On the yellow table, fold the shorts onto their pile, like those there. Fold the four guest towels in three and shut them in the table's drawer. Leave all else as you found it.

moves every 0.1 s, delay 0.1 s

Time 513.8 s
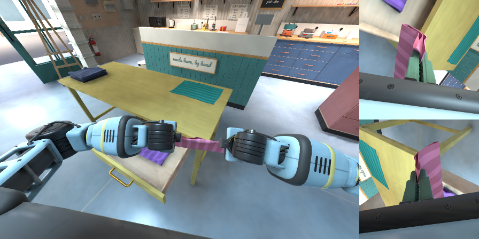C543 R551606330508577564490564424003e618568269 L493606338509577563511436576003e412570304 E509543

B498522479
B498519481
B498517483
B499514487
B499512489
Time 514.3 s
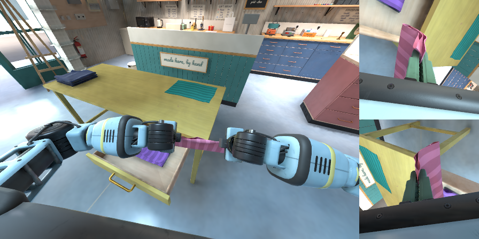C543 R551606330508577564490564424003e618568269 L493606338509577563511436576003e411570304 E509543

B499509491
B499507494
B499504497
hold
B500502499
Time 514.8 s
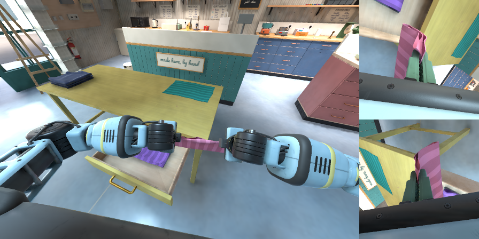C543 R551606330508577564490564424003e618568269 L493606338509577563511436576003e412570304 E509543

B501505498
B501509497
B501512496
B502515495
B502518494
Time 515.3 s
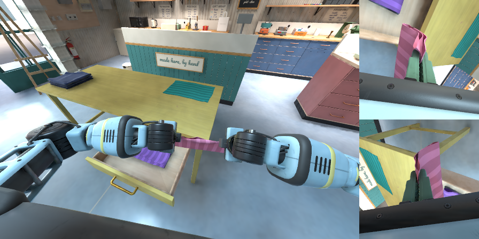C543 R551606330508577564490564424003e617568269 L493606338509577563511436576003e411570304 E509543

B502520493
B502522492
B502525491
B503528490
B503530490
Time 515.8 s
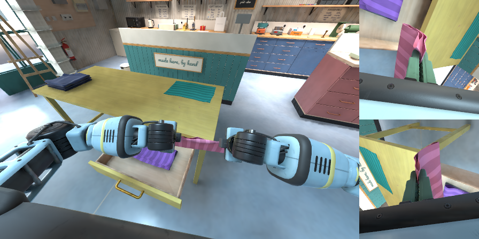C542 R551606330508577564490564424003e617568269 L493606338509577563511436576003e410570305 E509543

B503531489
B504533489
B504535488
B504536488
B504536487
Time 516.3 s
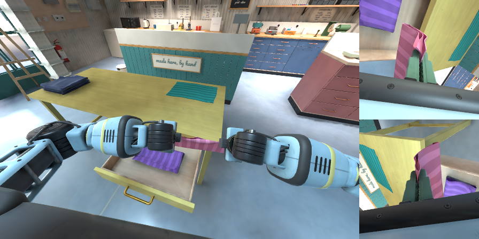C543 R551606330508577564490564424003e616568269 L493606338509577563511436576003e410570305 E509543

B504538487
B504539487
B504538487
B504539486
B504538487
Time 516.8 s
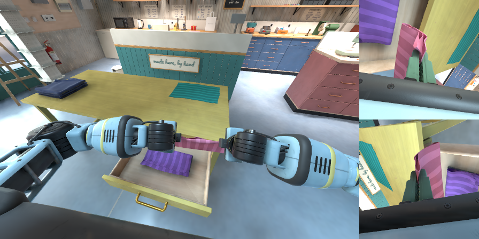C543 R551606330508577564490564424003e616568269 L493606338509577563511436576003e410570305 E509543

B504538487
B504538487
B504536487
B504535488
B503534489
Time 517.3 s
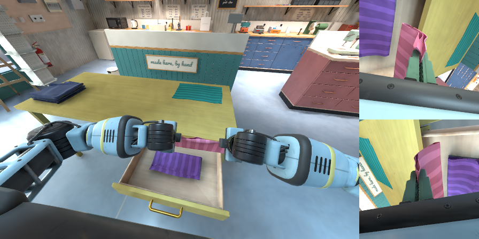C543 R551606330508577564490564424003e617568269 L493606338509577563511436576003e410570305 E509543

B503532489
B503530489
B503528490
B503527491
B503524492
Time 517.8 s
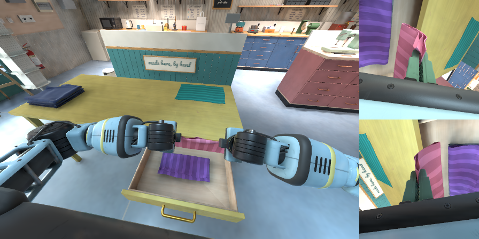C543 R551606330508577564490564424003e618568269 L493606338509577563511436576003e411570304 E509543

B502521493
B501518494
B501516494
B501513495
B501510497
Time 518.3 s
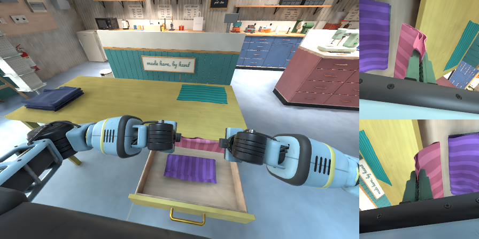C542 R551606330508577564490564424003e618568269 L493606338509577563511436576003e411570304 E509543

B501507498
hold
hold
hold
hold
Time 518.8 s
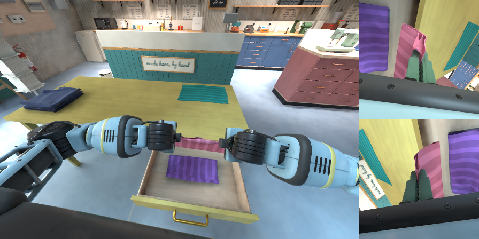C543 R551606330508577564490564424003e618568269 L493606338509577563511436576003e411570304 E509543

hold
hold
hold
hold
R500504503 L500504503
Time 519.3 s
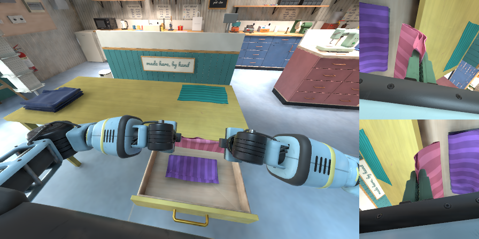C543 R551606330508577564490564424003e618568269 L493606338509577563511436576003e411570304 E509543

R500508507 L499508507
R499513511 L499514511
R499516514 L500517514
R499519514 L500519514
R500520512 L500519513501500500500
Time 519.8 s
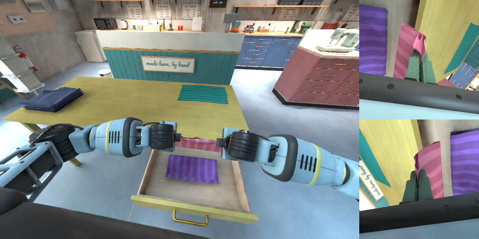C543 R550615336508577563490564424003e616572270 L492615345509577563511436576003e411573303 E509543

R500520511501501500500 L500520511
R500520510 L501520511
R500520509 L501521509
R501520509 L501522508
R501522508 L501522508
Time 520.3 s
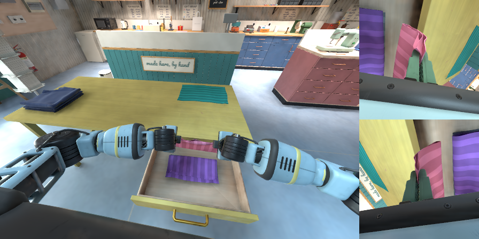C543 R551625341509576564489565424003e613577270 L493625350509577564511436576003e413578301 E509543

R501522507 L501521507
R501518505 L501517505
R501512503e498501500 L501512503e502502500
R501506501 L501507501
hold
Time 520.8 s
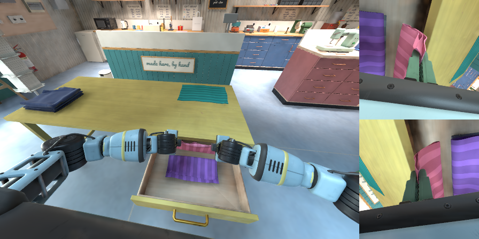C543 R551633344509576564489565425003e611579270 L493633353509576564511435576003e414581300 E509543

hold
hold
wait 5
R500501500
R499504498 L500504498
R498508496 L499508496
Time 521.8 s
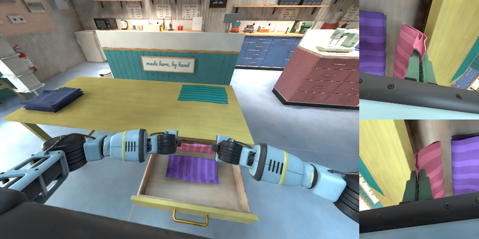C543 R551634344509576564489565424003e611580270 L493634353509576564511436576003e414581300 E509543

R498512494 L498512493
R498515492 L498514491
R498516489 L498516489
R498515489 L498515489500500499500
R498515488499500500500 L498515487
